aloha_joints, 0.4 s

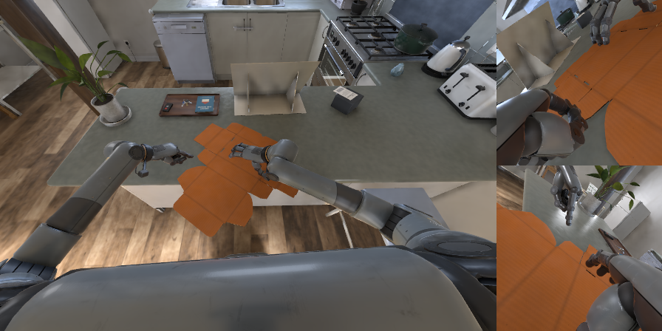R joints 19 41 -51 112 35 -43 8, 504 -28 47, 10 14 -99, 60 78 17, 96, tips 17 -37 106, 32 129 107, 6 131 108, -21 131 104. L joints 5 50 -16 104 72 -52 -33, 537 271 50, 8 -10 -99, -65 75 -13, 0, tips 35 -77 94, 29 -106 123, 6 -40 64, -13 -38 60. Torso joints 809. Base. Head -4 57. Camera 118 -6 650, 54 -3 -84, -7 -100 0
[0.086, 0.880, -0.288, 1.820, 1.263, -0.914, -0.584, 0.00, 0.035, -0.077, 0.094, 0.029, -0.106, 0.123, 0.006, -0.040, 0.064, -0.013, -0.038, 0.060, 0.333, 0.715, -0.884, 1.955, 0.604, -0.754, 0.134, 1.00, 0.017, -0.037, 0.106, 0.032, 0.129, 0.107, 0.006, 0.131, 0.108, -0.021, 0.131, 0.104, 0.809, 0.000, 0.000, 0.000, -0.065, 1.000]

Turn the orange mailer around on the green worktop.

[0.084, 0.879, -0.289, 1.822, 1.259, -0.911, -0.582, 0.00, 0.036, -0.078, 0.095, 0.030, -0.110, 0.121, 0.006, -0.040, 0.065, -0.013, -0.038, 0.060, 0.329, 0.714, -0.884, 1.960, 0.594, -0.757, 0.139, 1.00, 0.017, -0.037, 0.106, 0.032, 0.130, 0.107, 0.006, 0.131, 0.108, -0.021, 0.130, 0.104, 0.809, 0.000, 0.000, 0.000, -0.065, 1.000]
